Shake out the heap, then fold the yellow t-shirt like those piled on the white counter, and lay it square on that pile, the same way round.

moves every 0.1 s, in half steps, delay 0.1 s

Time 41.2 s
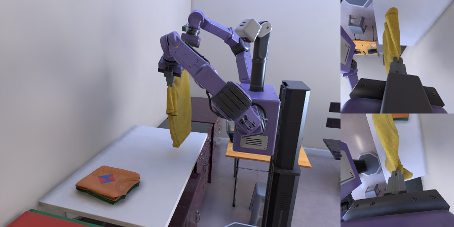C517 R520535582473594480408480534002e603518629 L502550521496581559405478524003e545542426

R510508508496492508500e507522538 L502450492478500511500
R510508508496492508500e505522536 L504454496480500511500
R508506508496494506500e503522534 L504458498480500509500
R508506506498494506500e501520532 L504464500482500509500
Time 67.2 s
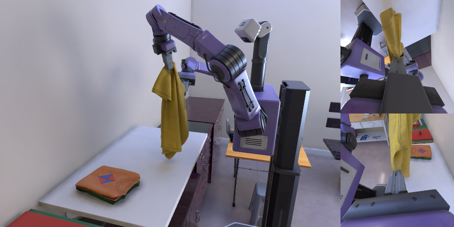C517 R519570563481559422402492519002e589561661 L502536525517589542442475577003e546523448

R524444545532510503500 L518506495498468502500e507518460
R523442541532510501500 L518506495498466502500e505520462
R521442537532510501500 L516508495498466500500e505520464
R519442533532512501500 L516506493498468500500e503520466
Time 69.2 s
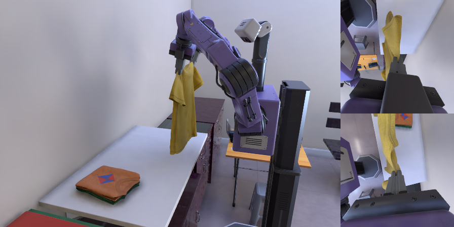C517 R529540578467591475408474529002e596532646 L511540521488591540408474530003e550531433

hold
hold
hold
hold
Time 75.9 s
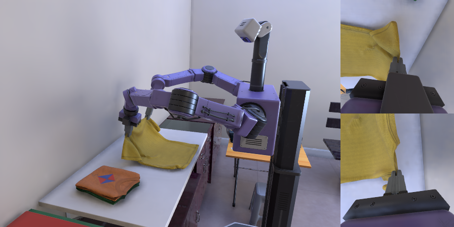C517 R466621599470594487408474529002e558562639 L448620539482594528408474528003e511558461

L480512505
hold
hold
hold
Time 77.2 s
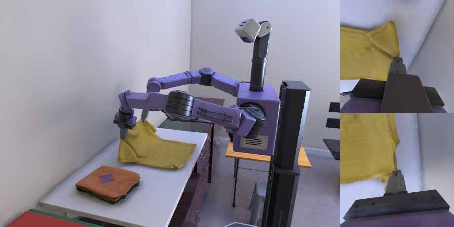C517 R462623600469594488408474529002e557563637 L444623540481594528408474528003e510560463

R472534507504500500500 L472534505
R470538507 L468538507498500502500
R472538507504502500500 L470538505498498502500
R474536505504502502500 L474536505498498504500
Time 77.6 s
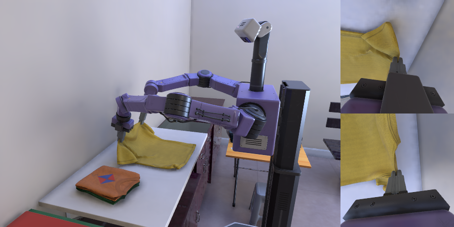C517 R457629601470595489408474528002e553567634 L439629541481595526408474528003e508563468

R476536505 L476536505498498504500
R476536505504500502500 L478536505498500504500
R478536505504502500500 L478536503496498504500
R480536505506502500500 L478534503
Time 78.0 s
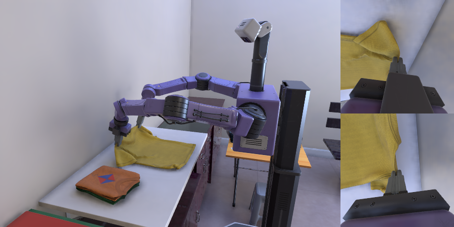C517 R453635602469595491408472528002e550571630 L435634542479595525408472528003e507566471

R482536505 L482534501496498504500e491524522
R484534505506502500500 L482534501496498502500e493530520
R484534503 L484534501496498504500e493524520
R486534503506502500500 L484534503496498502500e497522522
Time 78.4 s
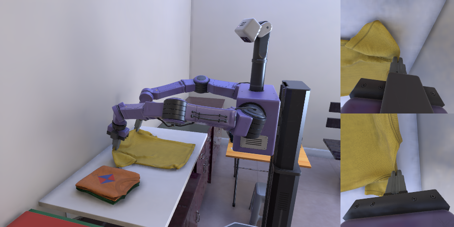C517 R451640603469595494408472528002e548574626 L432640542477595522408472528003e506570475

R486532503 L486534502496498504500
R486532503506502500500 L486532503496500504500
R488532502 L488532502496500504500
R490530502506500500500 L490530500496498504500
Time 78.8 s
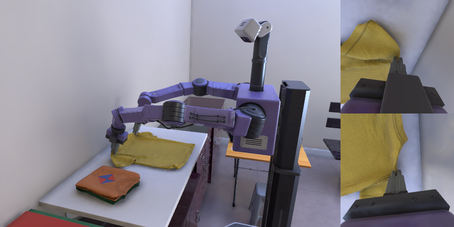C517 R448645603469595497409471529002e546578622 L430645543476595520409471528003e505573478

R494522502504500500500 L494522500
R496512502 L496512500
hold
hold
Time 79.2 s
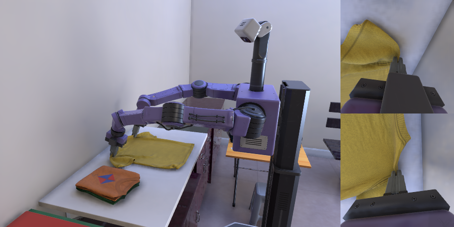C517 R447648604469595499409471528002e545580620 L429648543474595519409470527003e505574480

hold
hold
R500500500500500500510 L500500500500502498510
R500500500500500500507 L500500500500500498507
hold
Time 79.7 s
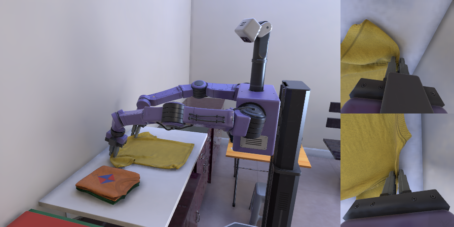C517 R447648604469595499409471528009e545580620 L429648543475595519409471528009e505575480

L500498500500500500500
hold
hold
hold
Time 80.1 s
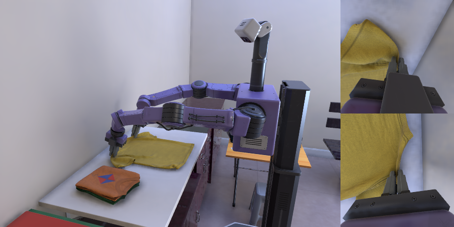C517 R447649604469595499409471528009e545580620 L429648543475595519409471528010e505574480

hold
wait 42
R502498500500500500509 L500500500500500500509
hold
hold
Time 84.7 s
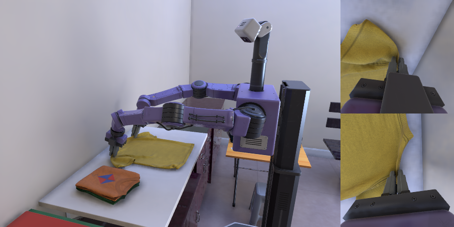C517 R447648604469595499409471528018e545579620 L429648543475595519409471528019e505574480

R500500500
hold
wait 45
R500498500500500500510 L500500500500500500510
R496494502 L496494502
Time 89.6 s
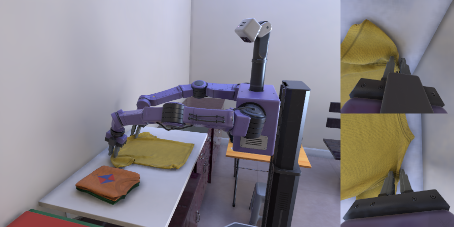C517 R447648604469595499409471528018e545580620 L429648543475595519409471528019e505575480

R492488502500500500505 L492488504
R490480504 L492480504
R492474502 L494474504500500500504
R494468502 L494468500
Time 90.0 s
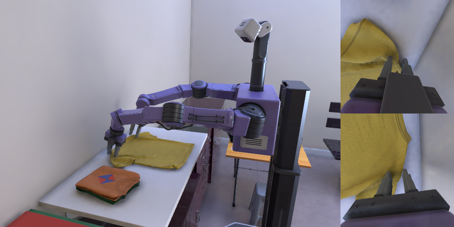C517 R446647604469595499409471528030e545579619 L428646543475595519409471528033e505574481

R496462500500500500504 L496462500
R498456500 L498456500
R498454500 L498454502
R500466500 L500466500
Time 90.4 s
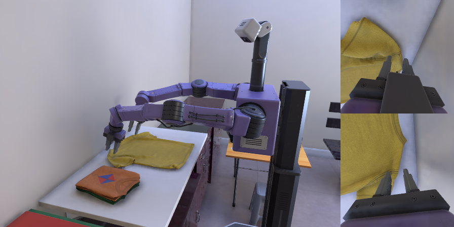C517 R446641604469595499409471528034e545576618 L427640543475595519409471528033e506571482

L500480500
R500492500
hold
hold
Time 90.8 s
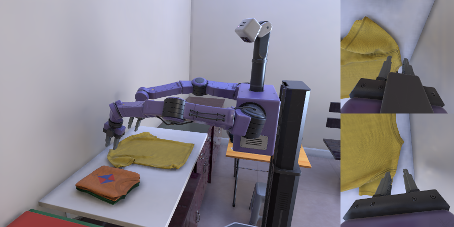C517 R445637604469595499409471528034e545575618 L427637543475595519409471528033e506570482

hold
R524484487502488498500 L504490490494514502503e498504488
R551470472504474496503 L507482478490528504505e501494476
R572458457506462494500 L509474468486540505500e501490466
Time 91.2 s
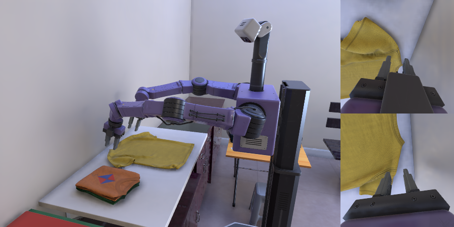C517 R448636603470595498407471523037e546573621 L428636542476595518410471533038e506570480

R580456449506458494500 L509470464486544505500
R580458443506456494500 L511472464486546503500
R578462439506456492503 L509476466486546503503
R576466437506456492500 L507478466486546503500
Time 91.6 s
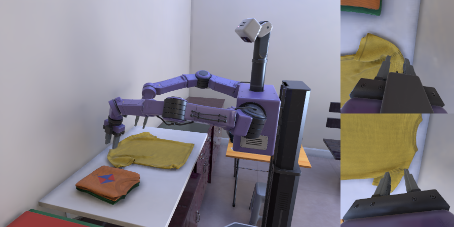C517 R460629594473596495404473500040e551564629 L429632537477596516422472556041e506568475

R574468435506456492500 L507480468486544503500
R574472433506456492500 L509484468484544503500
R573478431506456492504 L509486472484544505504
R571484430508456492500 L507490474484546505500e503500478
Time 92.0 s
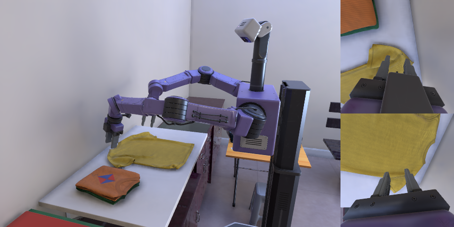C517 R472624584479597493406477476044e554559631 L430629532478597514440476576045e507566471

R569490430506458494500 L505492476486544505500e501504480
R569494428506458494500 L507496476486544503500
R567498424504458496500 L507498476488540502500
R565500420502456496500 L507500478488540502500
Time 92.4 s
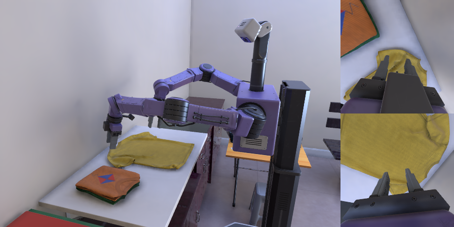C517 R483623572483598492413481454044e555556630 L431628528479597511461481590045e507567468

R563502414502456496500 L505502480488538502500
R559504410500456496500 L505504480488538504500
R555506404502458498500 L505504480488538504500
R552506400500458498500 L505504480490538504500
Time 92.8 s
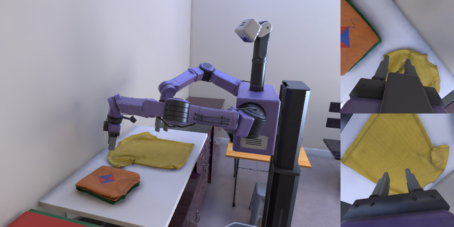C517 R492623558487599490426483434044e554555627 L432628525479597509481487597045e507567466

R552510396502458498500 L505506482490540502500
R550512392500458498500 L505508482490540502500e500512486
R548514388502456498500 L505510484488540502500e500514488
R544518385500456498500 L505512484488538502500
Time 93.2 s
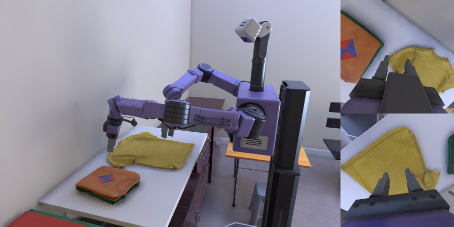C517 R500625541490599488444484419044e550555618 L433629522480598508503492600045e508568463

R542520381502458498500 L504514486488538504500
R542526379500458498500 L504518488488538504500
R538528383500460498500 L502518490490536504500
R529522415500470500500 L502512492492526502500
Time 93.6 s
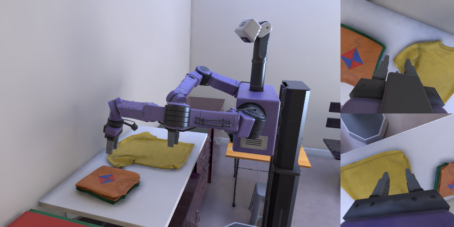C517 R507629522495599487464486408044e545558604 L433632520480598506524499597045e508569462

hold
R507502484 L502502498498506500500
R502500498
L500500502
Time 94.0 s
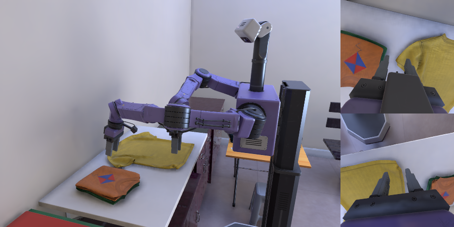C517 R509630516495599487471486405044e544559599 L433633519480598505530501595045e508570461

hold
hold
hold
R498518496504500498500 L508514502498506492500
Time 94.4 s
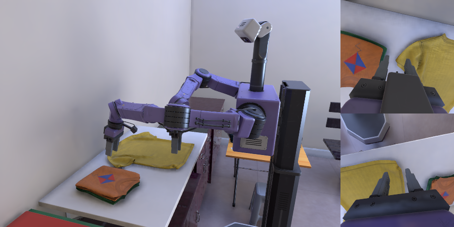C517 R508631516495599487471486405044e544559599 L433633519480598505530501595045e508570462

R494536492510500496500 L516528503495512486500
R492552488514500495500 L520540505493518480500
R490554488516500495500 L520544505491520478500
R492552492516500495500 L518540503491522476500
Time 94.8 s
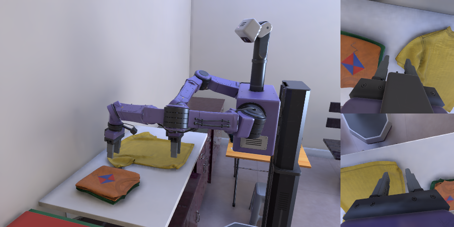C517 R507637515498600493470493405044e544562593 L436638520489599503537501593045e506572465

R496546496514500497500 L516538503491520478500
R498540498510500498500 L510534502493514484500
R498536498 L506532502e495524522
R498534498 L504530500e498522506
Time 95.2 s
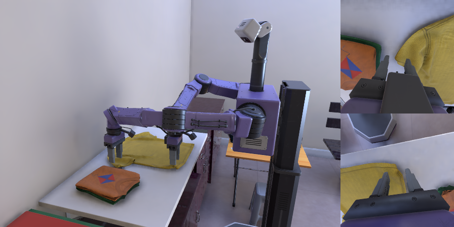C517 R507644514500600500470499404044e543566587 L438644520499600500546501589045e505576471

R500532498 L502528500
R500528500 L502528500500500500500
R500526500 L500526500
R500520500500500500500 L502524502
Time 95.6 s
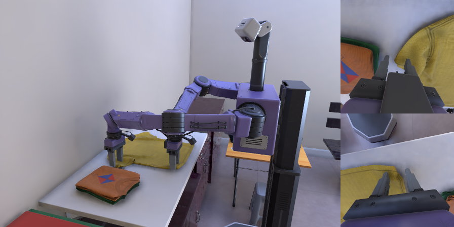C517 R507649514500600500470500404044e543568586 L438648520500600499546501589045e505579472

R500518500 L502520500
L502514500
L500506500
hold
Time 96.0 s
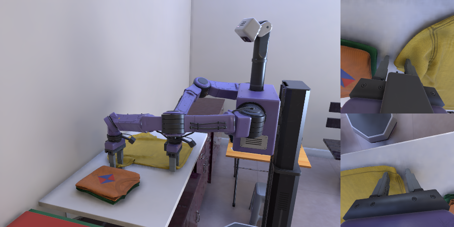C517 R507651514500600500470500404044e542570585 L438651520500600499546501589045e505580472

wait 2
R500502500 L500502500
R500504500
L500504500
hold
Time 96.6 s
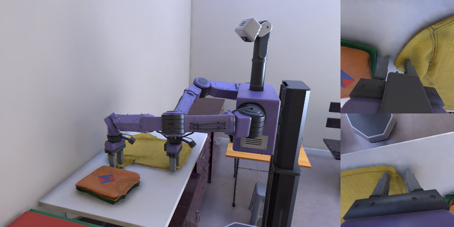C517 R507651514500600500470500404044e542570585 L438651520500600499546501589045e505580472

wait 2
R500502500 L500502500
R500504500
hold
L500502500
hold
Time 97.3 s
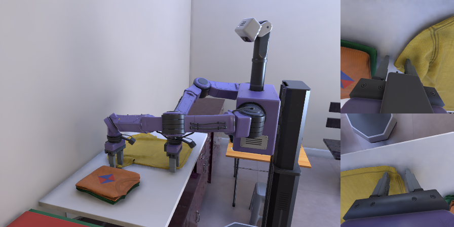C517 R507652514500600500470500404044e542570585 L438652520500600500546501589044e505580472

hold
hold
hold
L500502500
hold
hold
L500504500
L498506500
hold
L500506500
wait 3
R502504504500500500493 L500506502500500500493
